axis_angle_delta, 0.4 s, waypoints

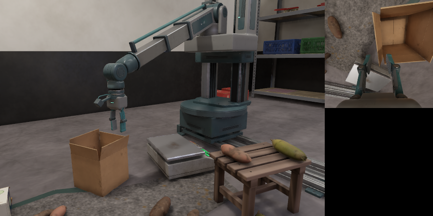R 791 89 269, 0 0 -100, 24 -97 0, 38. Base. Camera 1277 892 550, -66 -72 -21, -74 68 -2

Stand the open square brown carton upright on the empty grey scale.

position: 2.0 0.4 -0.8; rotation: 0.00 -0.01 1.00 3.9; gripper: 4.0
base: 0.0 0.1 0.0
